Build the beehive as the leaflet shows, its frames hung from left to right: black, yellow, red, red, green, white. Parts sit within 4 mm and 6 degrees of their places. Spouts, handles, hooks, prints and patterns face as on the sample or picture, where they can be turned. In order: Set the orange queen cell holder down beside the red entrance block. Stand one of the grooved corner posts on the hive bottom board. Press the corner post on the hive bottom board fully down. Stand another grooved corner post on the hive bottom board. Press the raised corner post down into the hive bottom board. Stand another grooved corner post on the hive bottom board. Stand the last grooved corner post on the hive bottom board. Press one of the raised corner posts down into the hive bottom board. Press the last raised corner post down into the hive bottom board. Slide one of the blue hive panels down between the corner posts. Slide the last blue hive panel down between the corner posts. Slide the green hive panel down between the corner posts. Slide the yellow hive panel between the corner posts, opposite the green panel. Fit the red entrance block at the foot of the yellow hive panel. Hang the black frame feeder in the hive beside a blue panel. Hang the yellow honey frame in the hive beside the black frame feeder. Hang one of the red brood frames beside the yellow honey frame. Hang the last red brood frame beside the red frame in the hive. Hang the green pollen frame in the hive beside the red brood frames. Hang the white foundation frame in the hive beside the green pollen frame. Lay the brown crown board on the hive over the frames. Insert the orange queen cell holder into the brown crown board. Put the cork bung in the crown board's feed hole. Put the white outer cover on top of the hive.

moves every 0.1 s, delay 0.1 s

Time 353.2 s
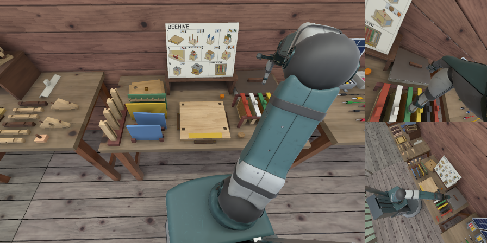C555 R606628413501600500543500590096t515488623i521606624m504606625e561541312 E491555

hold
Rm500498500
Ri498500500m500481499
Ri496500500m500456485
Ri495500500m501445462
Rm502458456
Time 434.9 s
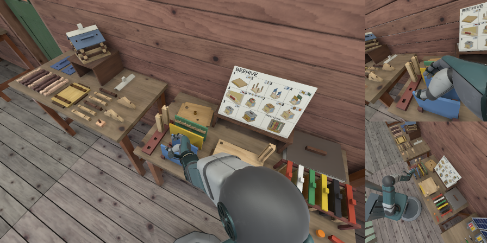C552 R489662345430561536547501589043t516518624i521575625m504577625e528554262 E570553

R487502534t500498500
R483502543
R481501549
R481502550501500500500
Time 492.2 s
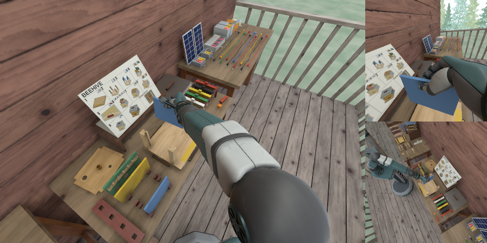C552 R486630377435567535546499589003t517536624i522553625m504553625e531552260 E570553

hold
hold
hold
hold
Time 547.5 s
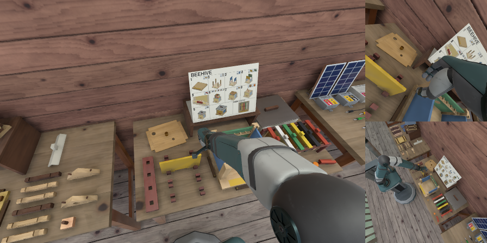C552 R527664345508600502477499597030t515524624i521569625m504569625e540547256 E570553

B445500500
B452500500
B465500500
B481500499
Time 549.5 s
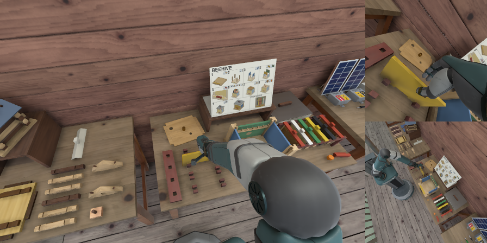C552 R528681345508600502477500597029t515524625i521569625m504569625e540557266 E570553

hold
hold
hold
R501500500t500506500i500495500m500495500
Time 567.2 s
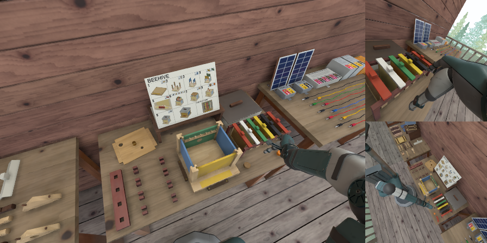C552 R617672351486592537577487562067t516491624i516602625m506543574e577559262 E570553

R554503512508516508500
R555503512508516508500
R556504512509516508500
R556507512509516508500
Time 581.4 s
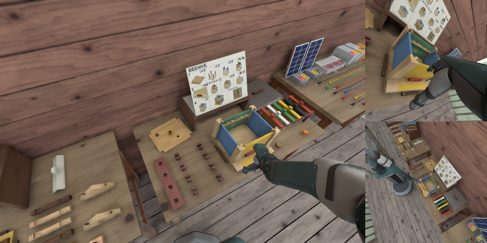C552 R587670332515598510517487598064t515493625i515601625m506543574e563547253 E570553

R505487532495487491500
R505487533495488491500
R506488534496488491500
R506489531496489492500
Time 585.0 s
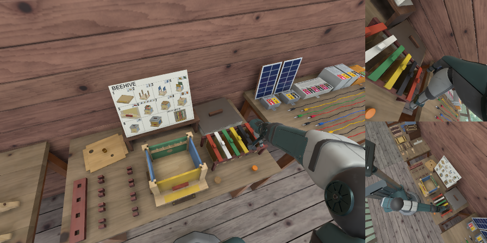C552 R592661356535594506484500599064t515493625i515601625m506543574e563553261 E570553

B541500505
B534500504
B527500505
B519500504
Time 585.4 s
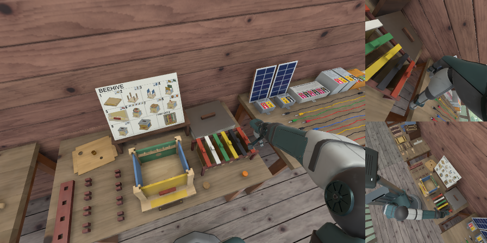C552 R592661356535594506484500599064t515493625i515601625m506543574e563553261 E570553

B512500502
hold
hold
hold
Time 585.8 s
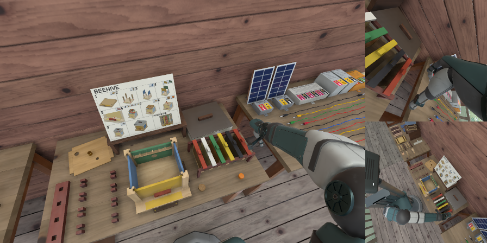C552 R592661356535594506484500599064t515493625i515601625m506543574e563553261 E570553

hold
hold
Rt500506500i500494500
Rt500511500i500489500
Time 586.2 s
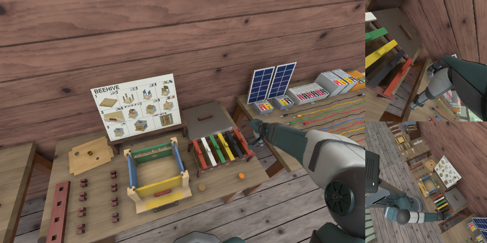C552 R592661356535593506484500599064t515493625i515601625m506543574e563553261 E570553

Rt500510500i500489500
Rt500509499i500490499
Rt500510500i500489500
Rt500511500i500489500
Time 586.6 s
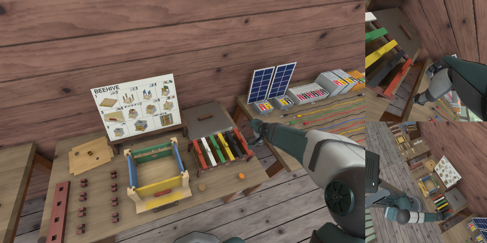C552 R592661356535593506484500599046t515505625i515588625m506543574e563553261 E570553

Rt500511500i500495500
Rt500508500i500495500
Rt500499500
Rt500503499i501491499m500500499
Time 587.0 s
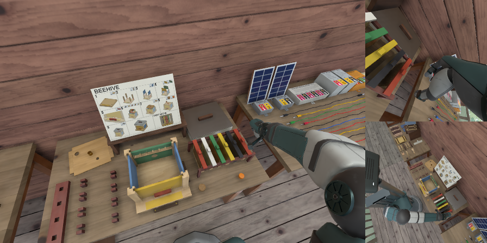C552 R592661356535593506484499599029t515517625i515578625m506543574e563553261 E570553

Rt500501500i500498500m500500501
Rt500509499i500493499m500500499
Rt500499500i500501500m500500501
Rt499500500i500502500
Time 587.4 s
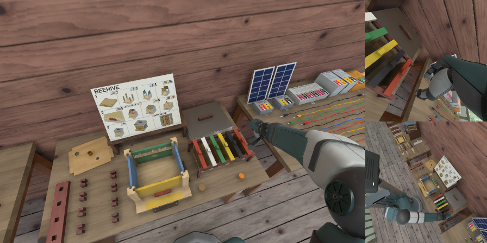C552 R592661356535593506484499599024t515519624i515572625m506543574e563553261 E570553

Rt500498500
hold
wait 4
R498501500
R493506501500499500500
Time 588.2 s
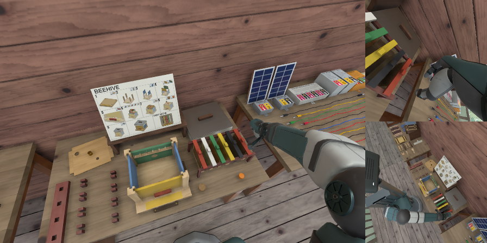C552 R592661356535593506484499599024t515519624i515574625m506543574e563553261 E570553

R486513503500497500500
R477521505500495499500
R471528506500494499500
R468531507500493499500
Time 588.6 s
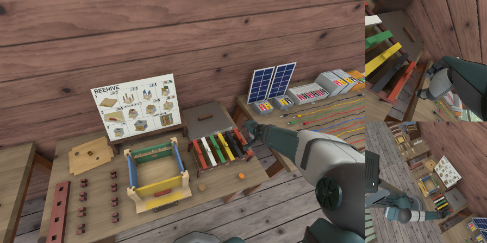C552 R586666358535593507480500598024t515519624i515574625m506543574e562555264 E570553

R469530507500493499500
R475527505501495500500
R483523503501497500500
R491519501
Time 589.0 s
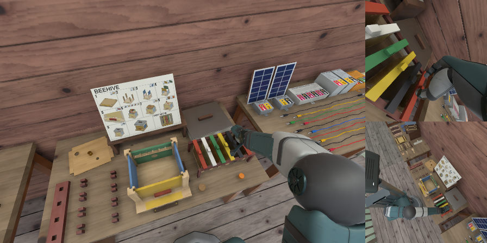C552 R575678360535593511471500596024t515519624i515574625m506543574e558562270 E570553

R496515500
R499509500
hold
hold
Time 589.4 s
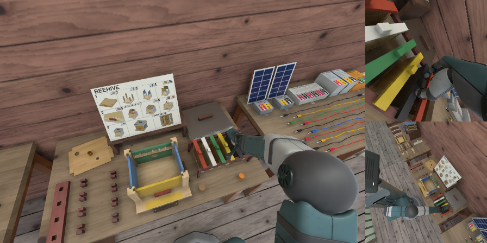C552 R572684361535593512470499595024t515519624i515574625m506543574e558566273 E570553

R500499500t500501500
Rt500505500i500496500
R501499500
R501499500
Rt500503500i500496500
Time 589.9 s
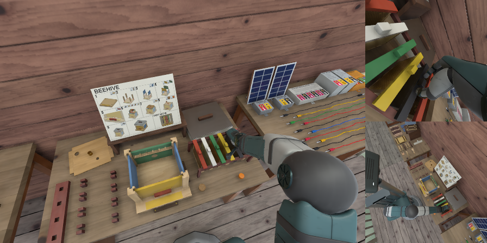C552 R572684361535593512470499595020t515523624i516572625m506543574e558566273 E570553

Rt500503500
Ri500496500
Rt499503500i499496500
Rt499503500i499496500
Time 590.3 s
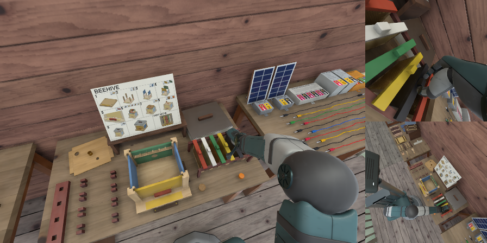C552 R573684361535593512470499595015t516526624i516568625m506543574e558566273 E570553

Rt500503500i500496500
Rt500504500i500495500
Rt500504500i500495500
Rt500502499i500498499
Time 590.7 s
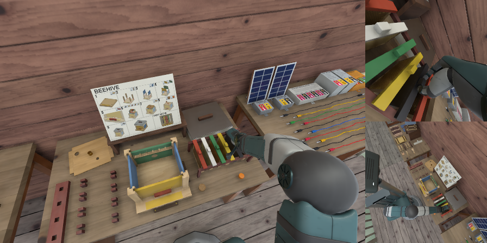C552 R573684361535593512470499595010t515529624i515564625m506543574e558566273 E570553

Rt501507498i501492497m500500498
Rt501513496i502487495m500500497
Rt501515496i502486496
R500499500m500500497
Rm500500497
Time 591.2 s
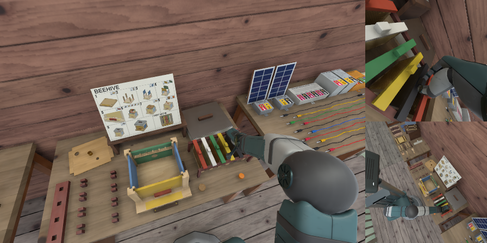C552 R573684361535593512470499595008t515530624i515562625m506544572e558566273 E570553

R500498500m500500497
R500491500i502486495m500500497
R500481499
R500468499m500500497
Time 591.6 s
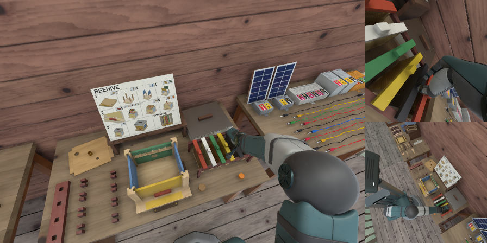C552 R573683361535593512470499595007t515530624i515562625m506544568e558565272 E570553

R500458500
R500450500m500500497
R498446499
R489447498500498500500
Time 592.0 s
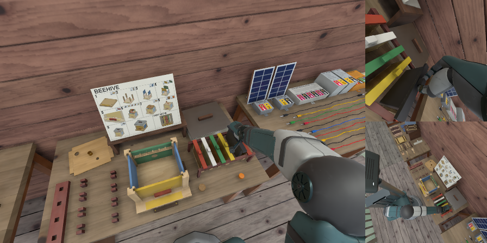C552 R572667361535593512470499595008t515530624i515562625m506544565e557556265 E570553

R479449497500496500500m500501498
R471454497499495500500
R467459497499494500500
R471469497500495500500
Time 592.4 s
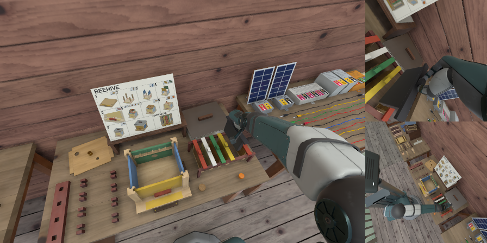C552 R565646360535593513466499594008t515530624i515562625m506545563e553546255 E570553

R479478498500496500500
R489488499
hold
hold
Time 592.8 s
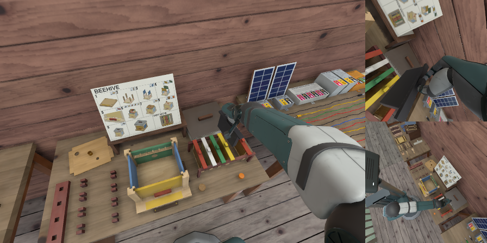C552 R556636359534593515460500592008t515530624i515562625m506545563e549542249 E570553

hold
hold
hold
B496500499
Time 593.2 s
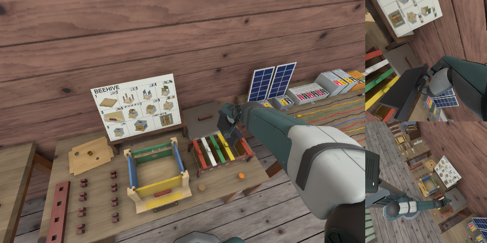C552 R556636359534593515460500592008t515530624i515562625m506545563e549542249 E570553

B489500498
B480500496
B471500495
B463500493
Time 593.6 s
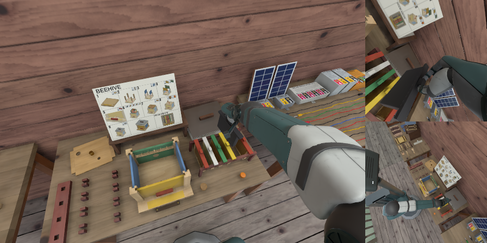C552 R556636359534593515460500592008t515530624i515562625m506545563e549542249 E570553

B455500491
B449501490
B442501489
B437501489
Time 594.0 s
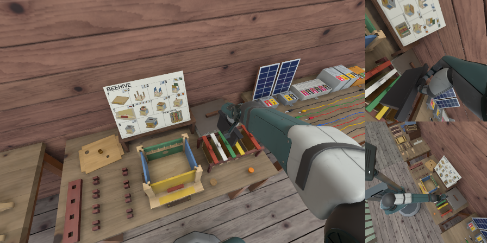C552 R556636359534593515460500592008t515530624i515562625m506545563e549542249 E570553

B432501489
B430501488
B428501488
B427501488
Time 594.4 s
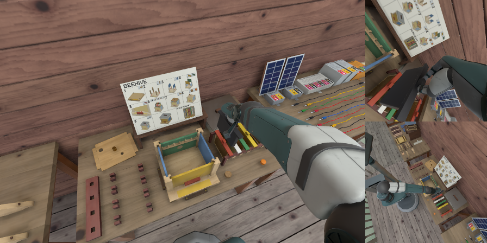C552 R556636359534593515460500592008t515530624i515562625m506545563e549542249 E570553

Ri502487496 B426501487
B428501487
B430501488
B434501489
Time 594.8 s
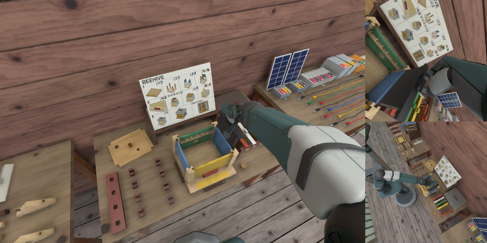C552 R556636359534593515460500592008t515530624i515562625m506545563e550542250 E570553

R500500500 B438501489
B443500490
B449500492
B456500492
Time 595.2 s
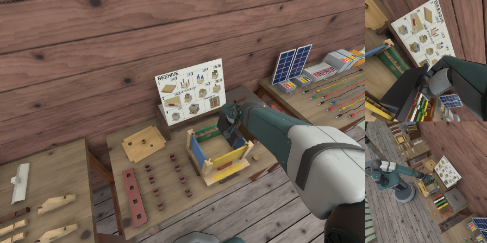C552 R556636359534593515460500592008t515530624i515562625m506545563e549542250 E570553

B464500492
Rt502515495 B472500495
B481500496
B490500498
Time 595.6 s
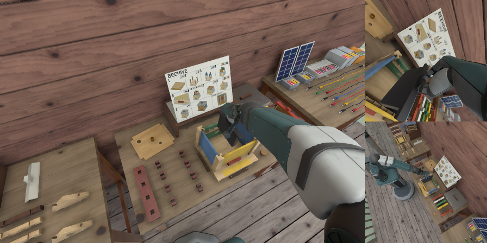C552 R556636359534593515460500592008t515530624i515562625m506545563e550542250 E570553

hold
hold
hold
hold
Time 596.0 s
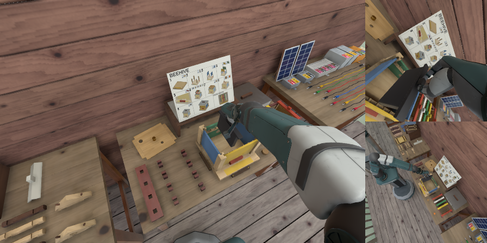C552 R556636359534593515460500592008t516531624i515562625m506545563e549542249 E570553

R491507498501498500500
R484517496501496499500
R479531495502495499500
R478541495502495499500
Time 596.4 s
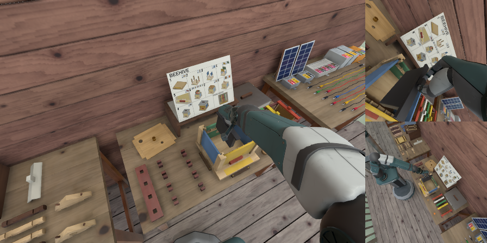C552 R552639358534593517458499591008t516531624i515562625m506545563e548543250 E570553

R485549497
R494550499
R498541499
R499527499
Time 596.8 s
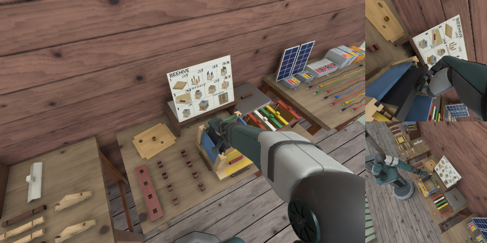C552 R547658357534592520454498589008t516531624i515562625m506545563e547549259 E570553

R499513499
hold
Rt500514496
hold
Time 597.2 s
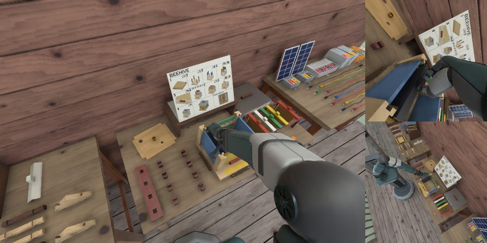C552 R547666357534592520454498589008t516531624i515562625m506545563e546552263 E570553

hold
hold
hold
R502499500499500500500
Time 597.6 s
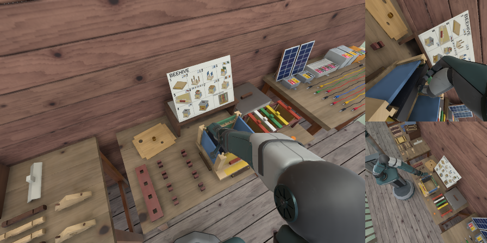C552 R547666357534592520454498589008t515531624i515562625m506545563e546552263 E570553

R503499501497501500500
R503500501
R501502500
R500504499
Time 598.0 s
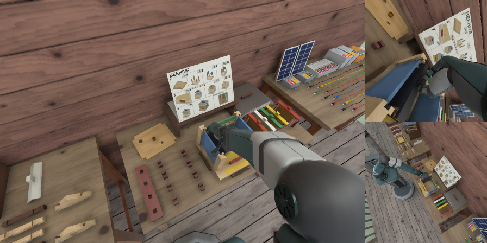C552 R547666357534593517454500589008t515531624i515562625m506545563e547553263 E570553

R500506499
R500510500
R500513500
R500513499
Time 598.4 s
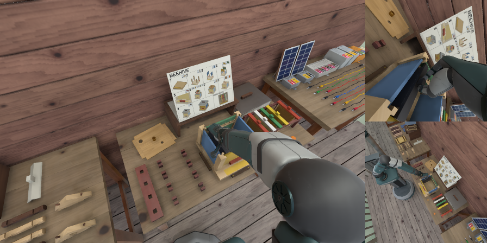C552 R547669357534593517454500589008t515531624i515562625m506545563e547554264 E570553

R500510500
R500509500
R500509500
hold
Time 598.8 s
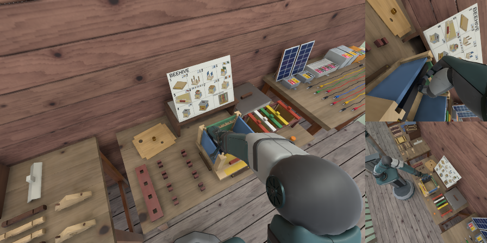C552 R547674357534593517454500589008t515531624i515562625m506545563e547557267 E570553

hold
hold
hold
R500500499t501511497i502489496
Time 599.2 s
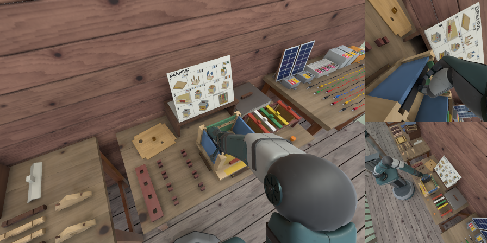C552 R547675357534593517454500589008t515531624i515562625m506545563e547558268 E570553

Rt500504499i500496499
Rt500499500i500501500
Rt500497500i500503500
Rt500495500i500505500
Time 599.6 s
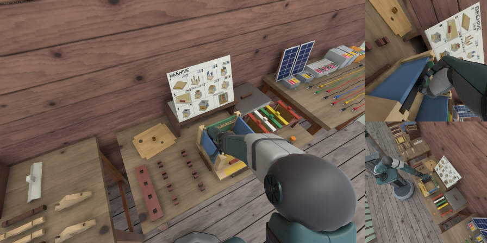C552 R548675357534593517454500589009t515530624i515563625m506545563e547557268 E570553

Rt500489500i500511500m500499505
R500500500t500491500i500509500m500499506
Rt500495500m500500506
Rm500500506
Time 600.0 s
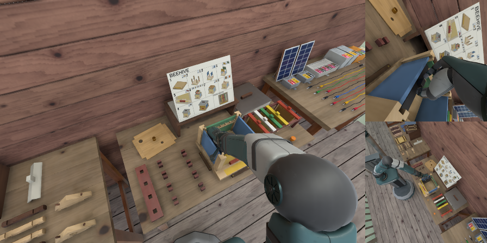C552 R547675357534593517454500589023t515521624i515573625m506544567e547557268 E570553

Rm500500505
Rm500500504
hold
R500498500
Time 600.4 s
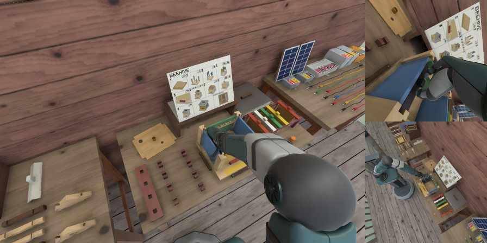C552 R547675357534593517454500589025t515520624i515575625m506544573e547558268 E570553

R499491500m500500501
R497483498499501501500
R488480493498503505500
R477483487497506509500
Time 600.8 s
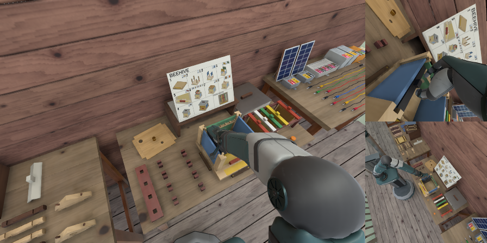C552 R546671357533593516455500589025t515520624i515575625m506544574e546555266 E570553

R467486482496508512500
R462488480495510513500
R467492483495508511500
R476495488497506508500
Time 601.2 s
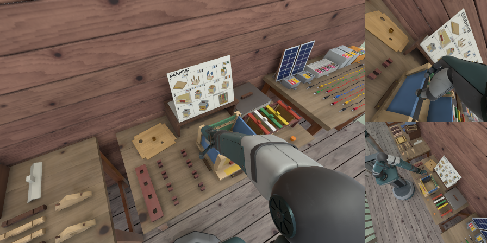C552 R533665349518598508466499594025t515520624i515575625m506544574e543550260 E570553

R487497494498503504500
R495498498499501502500
hold
R500500500
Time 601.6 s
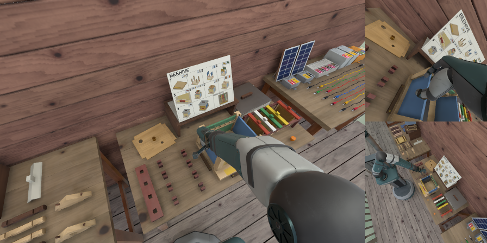C552 R528664347513599504470500595025t515520624i515575625m506544574e541548258 E570553

R500500500500500500500
B503500500
B510500501
B518500503
B525500504
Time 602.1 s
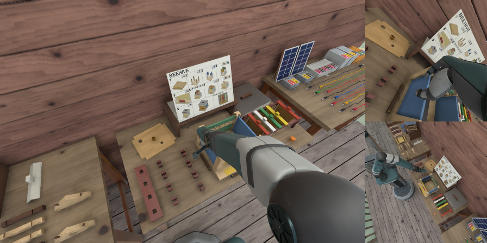C552 R528664347513599505470500595025t515520624i515575625m506544574e541548258 E570553

B531500505
B538500506
B545500507
B551500508
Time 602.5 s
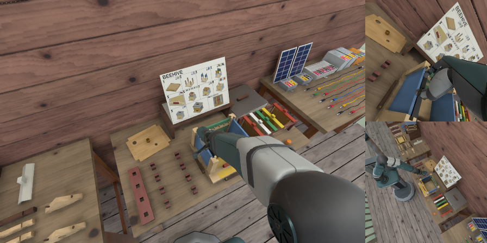C552 R528664347513599505470500595025t515520624i515575625m506544574e541548258 E570553

B556501509
B560501510
B564501509
B568500508
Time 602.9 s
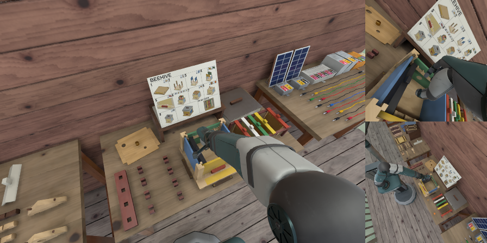C552 R528664347513599505470500595025t515520624i515575625m506544574e541548258 E570553

B571501509
B573501511
B574501511
B575501510
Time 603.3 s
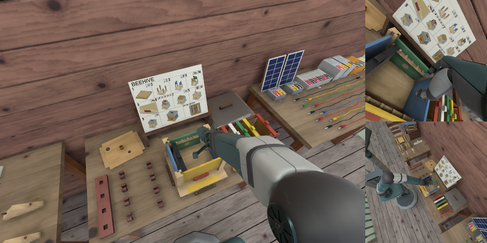C552 R528664347513599505470500595025t515520624i515575625m506544574e541548258 E570553

B576501511
B575501510
B573501509
B571501510
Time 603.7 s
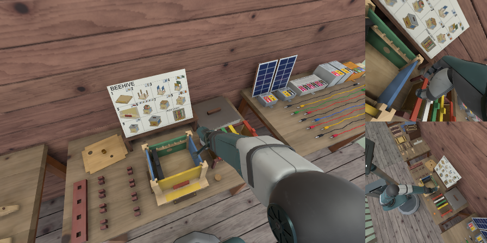C552 R528664347513599504470500595025t515520624i515575625m506544574e541548257 E570553

B568501509
B565500508
B561500508
B556500509
